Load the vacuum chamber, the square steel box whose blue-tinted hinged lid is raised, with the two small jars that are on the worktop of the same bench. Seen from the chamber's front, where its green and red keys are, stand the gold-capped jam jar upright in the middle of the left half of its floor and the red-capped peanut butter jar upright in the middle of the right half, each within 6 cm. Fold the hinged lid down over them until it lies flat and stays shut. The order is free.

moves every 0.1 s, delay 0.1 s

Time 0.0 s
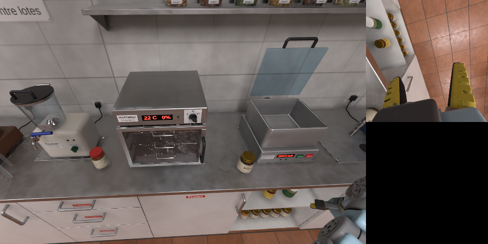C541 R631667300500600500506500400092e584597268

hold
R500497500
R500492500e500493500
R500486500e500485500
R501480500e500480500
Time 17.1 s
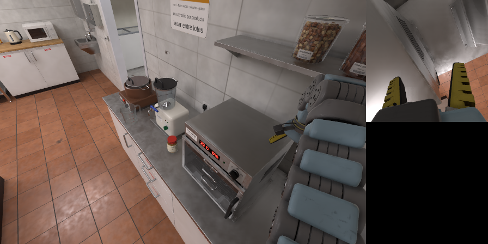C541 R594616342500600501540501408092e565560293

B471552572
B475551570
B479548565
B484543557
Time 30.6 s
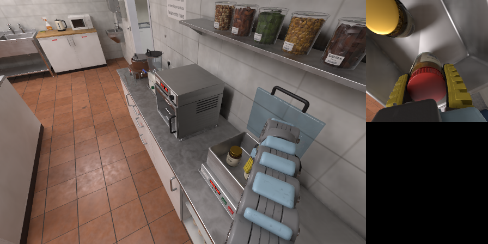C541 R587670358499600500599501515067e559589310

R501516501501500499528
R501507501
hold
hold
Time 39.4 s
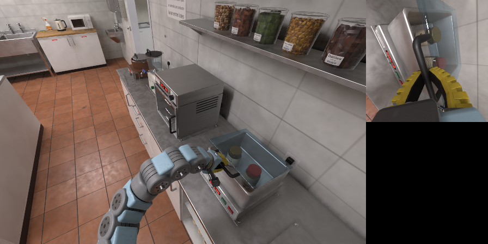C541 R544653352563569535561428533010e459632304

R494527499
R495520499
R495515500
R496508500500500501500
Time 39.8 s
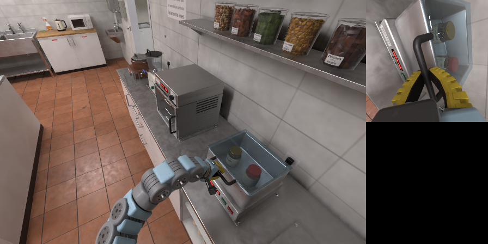C541 R543664352563569535561428533011e458640299

hold
hold
R494506499500500501519
hold
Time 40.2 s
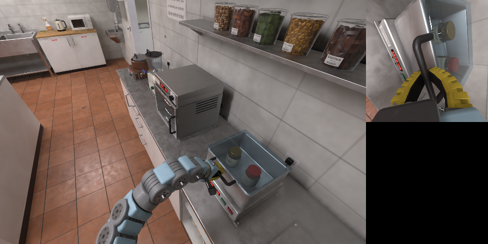C541 R543665352563570535561428533009e458640299

hold
hold
R500498500
R496492498
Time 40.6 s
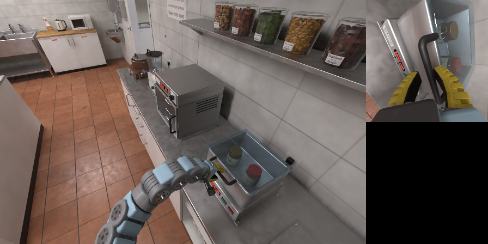C541 R542666352562570534562429533031e457640298

R492484495500500500540
R486479492500500500540
R481476489500500500540e480485497
R477475488499500500540
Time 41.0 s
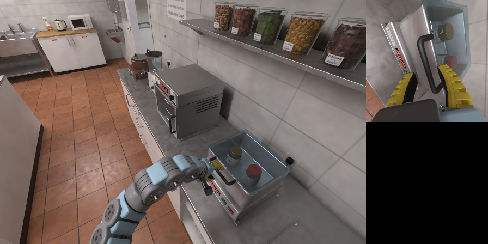C541 R537658349562570535562429533058e454637298

R478476488499501500524
R482480490
R486485492
R493490496
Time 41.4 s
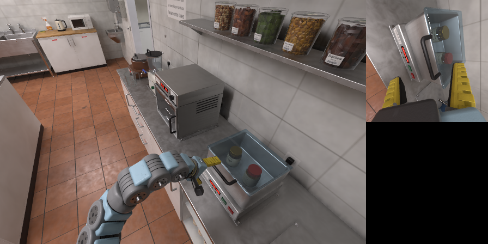C541 R528649344562570535562429533092e445632297

R498496499
hold
hold
hold
hold
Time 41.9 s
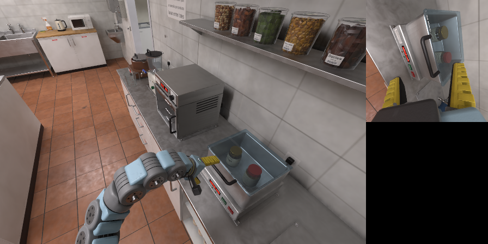C541 R527647343562570534562429533092e443631297

R500500499
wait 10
R500499500
hold
hold
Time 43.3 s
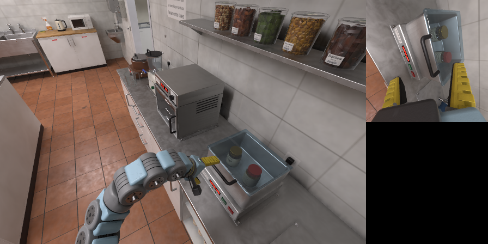C541 R527647343562570534562429533092e443631297

hold
hold
hold
hold
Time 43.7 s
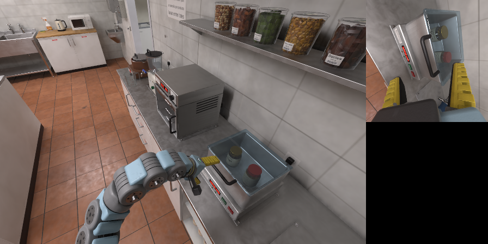C541 R527647343562570534562429533092e443631297

done
